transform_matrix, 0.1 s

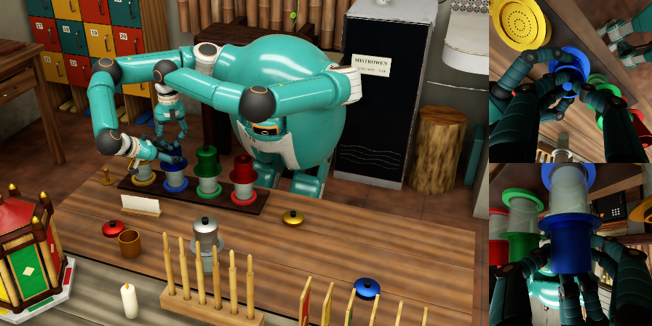R 366 -201 887, -79 29 -54, -34 -94 0, 47, tips 0 -33 145, 12 33 146, -12 31 146. L 361 -198 924, 1 -1 -100, -76 65 -1, 2, tips 0 10 144, 12 -9 145, -12 -10 146. Base. Camera 1443 648 1723, -74 -41 -54, -47 88 -2
right matrix: 0.504 -0.342 -0.794 0.366 -0.184 -0.940 0.288 -0.201 -0.844 0.001 -0.536 0.887; gripper: 0.047; thumb: 0.000 -0.033 0.145; index: 0.012 0.033 0.146; middle: -0.012 0.031 0.146
left matrix: -0.653 -0.757 0.010 0.361 -0.757 0.653 -0.007 -0.198 -0.001 -0.012 -1.000 0.924; gripper: 0.002; thumb: 0.000 0.010 0.144; index: 0.012 -0.009 0.145; middle: -0.012 -0.010 0.146
base: 0.000 0.000 0.000

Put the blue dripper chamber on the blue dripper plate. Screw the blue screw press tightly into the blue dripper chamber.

right matrix: 0.504 -0.340 -0.794 0.366 -0.181 -0.940 0.288 -0.201 -0.845 -0.002 -0.535 0.886; gripper: 0.032; thumb: 0.000 -0.004 0.135; index: 0.012 0.007 0.139; middle: -0.012 0.007 0.140
left matrix: -0.917 -0.398 0.004 0.363 -0.398 0.917 -0.010 -0.197 0.000 -0.010 -1.000 0.923; gripper: 0.000; thumb: 0.000 -0.015 0.130; index: 0.012 0.011 0.135; middle: -0.012 0.010 0.136
